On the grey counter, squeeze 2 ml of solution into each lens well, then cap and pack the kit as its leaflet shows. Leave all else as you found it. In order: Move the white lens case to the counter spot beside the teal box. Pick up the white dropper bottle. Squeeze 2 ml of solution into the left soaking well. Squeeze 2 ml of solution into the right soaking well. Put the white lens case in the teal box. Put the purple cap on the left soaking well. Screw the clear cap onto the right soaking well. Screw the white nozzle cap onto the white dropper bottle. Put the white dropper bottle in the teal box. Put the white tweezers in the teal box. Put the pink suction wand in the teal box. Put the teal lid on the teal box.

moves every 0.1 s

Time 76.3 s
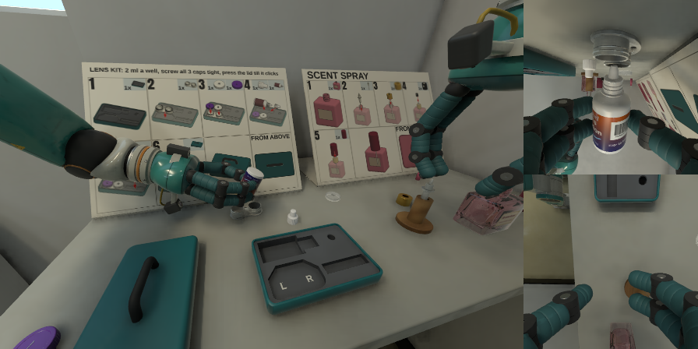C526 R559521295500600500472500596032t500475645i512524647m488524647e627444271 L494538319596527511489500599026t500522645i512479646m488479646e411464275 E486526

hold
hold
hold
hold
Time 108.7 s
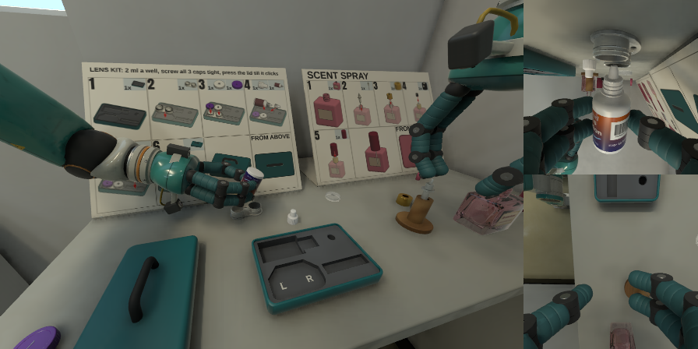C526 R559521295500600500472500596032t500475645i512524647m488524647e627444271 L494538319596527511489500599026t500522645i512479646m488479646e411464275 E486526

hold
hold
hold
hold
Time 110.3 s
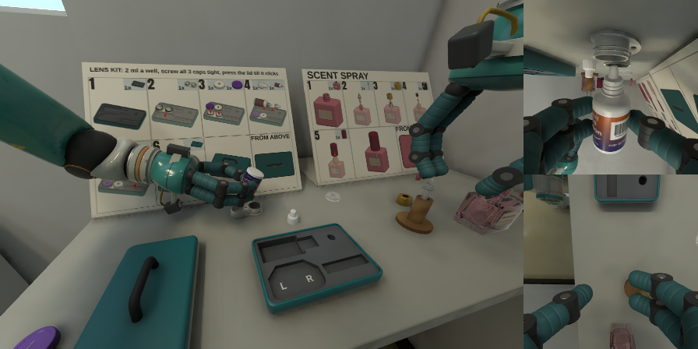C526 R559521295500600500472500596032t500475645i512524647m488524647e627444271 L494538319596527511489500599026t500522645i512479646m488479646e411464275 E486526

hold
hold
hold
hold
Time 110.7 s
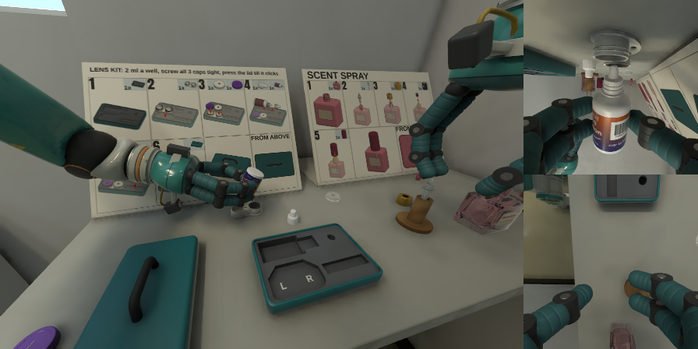C526 R559521295500600500472500596032t500475645i512524647m488524647e627444271 L494538319596527511489500599026t500522645i512479646m488479646e411464275 E486526

hold
hold
hold
hold
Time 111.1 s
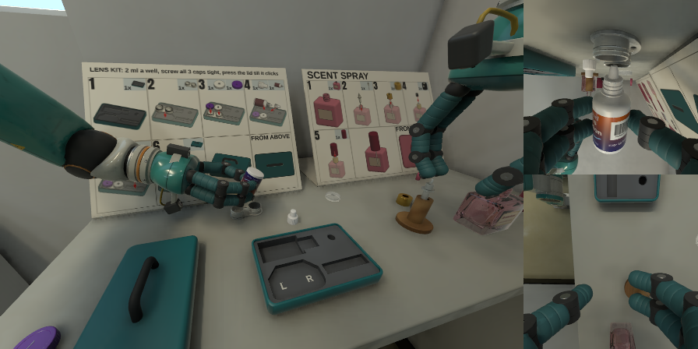C526 R559521295500600500472500596032t500475645i512524647m488524647e627444271 L494538319596527511489500599026t500522645i512479646m488479646e411464275 E486526

hold
hold
hold
hold
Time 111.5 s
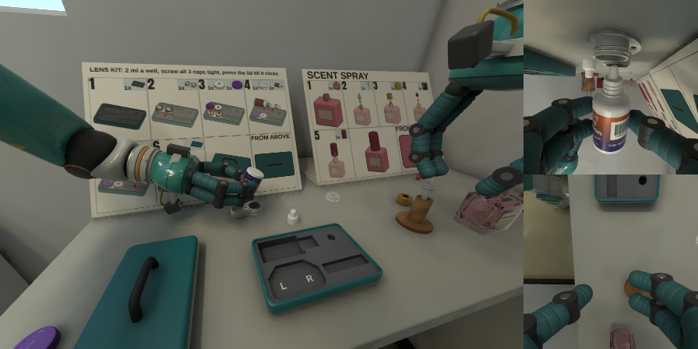C526 R559521295500600500472500596032t500475645i512524647m488524647e627444271 L494538319596527511489500599026t500522645i512479646m488479646e411464275 E486526

hold
hold
hold
hold
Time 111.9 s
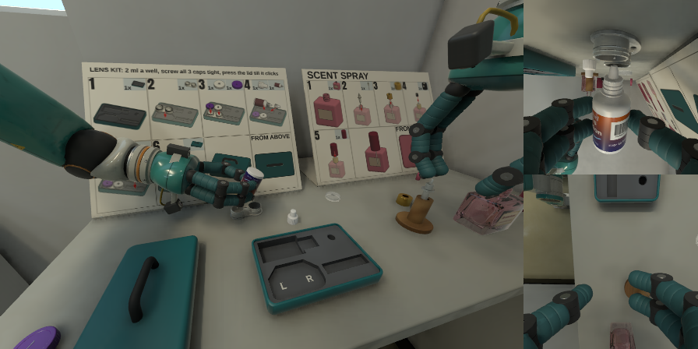C526 R559521295500600500472500596032t500475645i512524647m488524647e627444271 L494538319596527511489500599026t500522645i512479646m488479646e411464275 E486526

hold
hold
hold
hold
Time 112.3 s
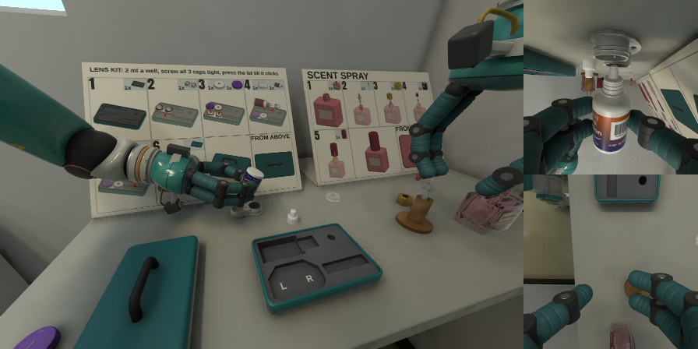C526 R559521295500600500472500596032t500475645i512524647m488524647e627444271 L494538319596527511489500599026t500522645i512479646m488479646e411464275 E486526

hold
hold
hold
hold
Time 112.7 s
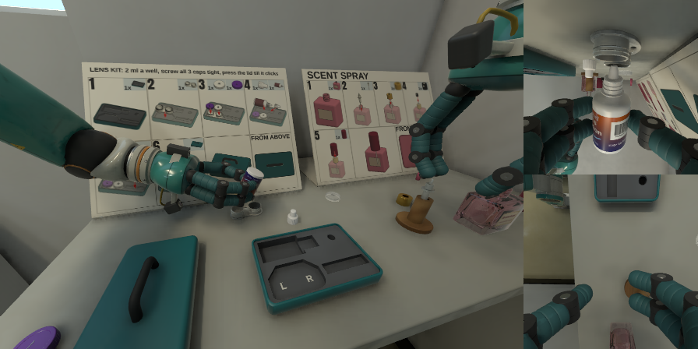C526 R559521295500600500472500596032t500475645i512524647m488524647e627444271 L494538319596527511489500599026t500522645i512479646m488479646e411464275 E486526

hold
hold
hold
hold
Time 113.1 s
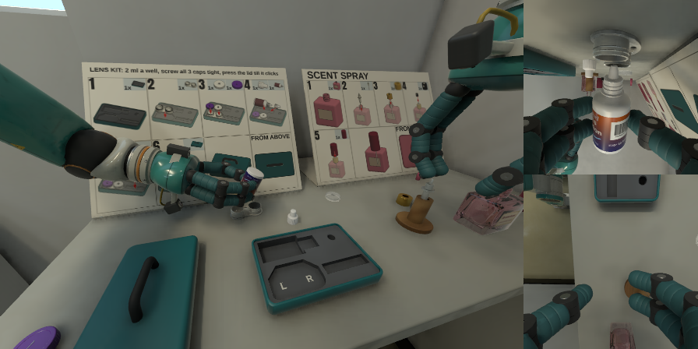C526 R559521295500600500472500596032t500475645i512524647m488524647e627444271 L494538319596527511489500599026t500522645i512479646m488479646e411464275 E486526

hold
hold
hold
hold
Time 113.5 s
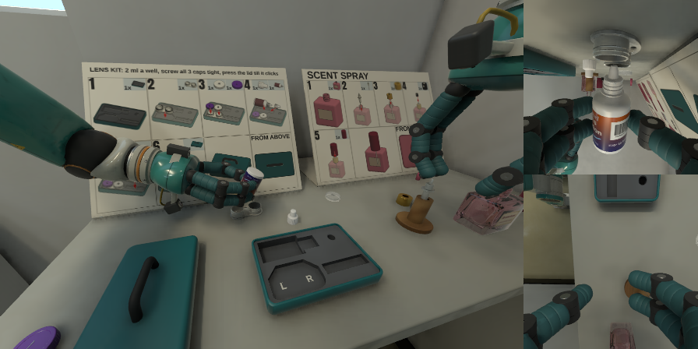C526 R559521295500600500472500596032t500475645i512524647m488524647e627444271 L494538319596527511489500599026t500522645i512479646m488479646e411464275 E486526

hold
hold
hold
hold
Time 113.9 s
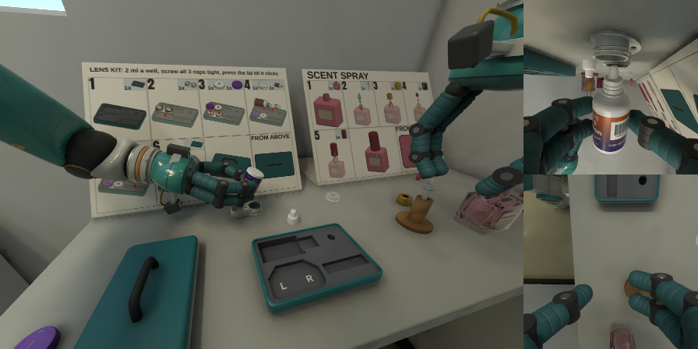C526 R559521295500600500472500596032t500475645i512524647m488524647e627444271 L494538319596527511489500599026t500522645i512479646m488479646e411464275 E486526

hold
hold
hold
hold
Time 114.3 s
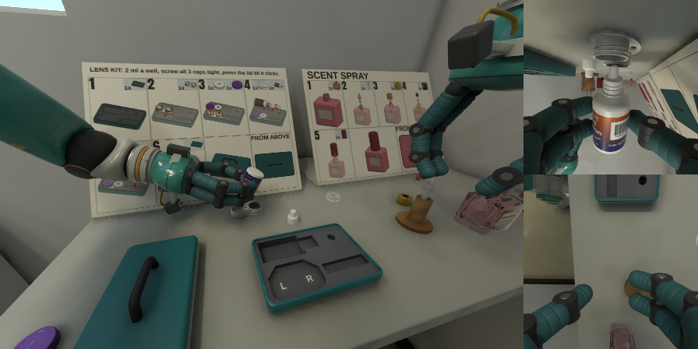C526 R559521295500600500472500596032t500475645i512524647m488524647e627444271 L494538319596527511489500599026t500522645i512479646m488479646e411464275 E486526

hold
hold
hold
hold
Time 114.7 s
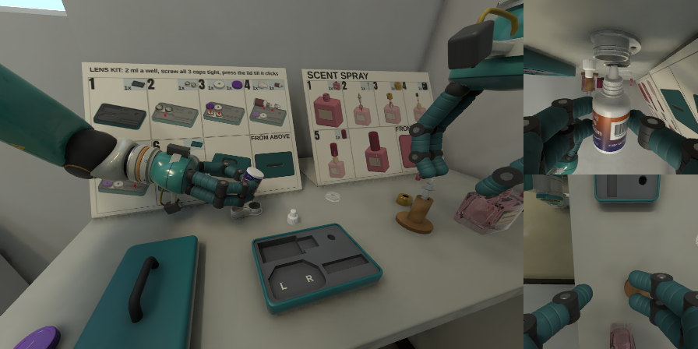C526 R559521295500600500472500596032t500475645i512524647m488524647e627444271 L494538319596527511489500599026t500522645i512479646m488479646e411464275 E486526

hold
hold
hold
hold
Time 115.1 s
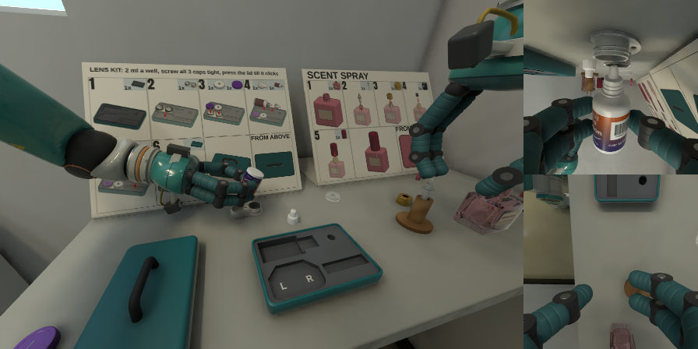C526 R559521295500600500472500596032t500475645i512524647m488524647e627444271 L494538319596527511489500599026t500522645i512479646m488479646e411464275 E486526

hold
hold
hold
hold
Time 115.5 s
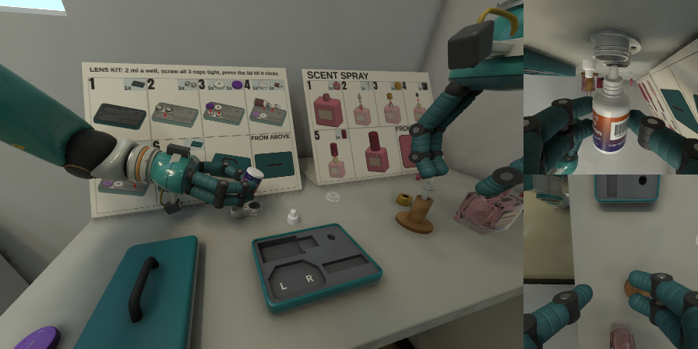C526 R559521295500600500472500596032t500475645i512524647m488524647e627444271 L494538319596527511489500599026t500522645i512479646m488479646e411464275 E486526

hold
hold
hold
hold
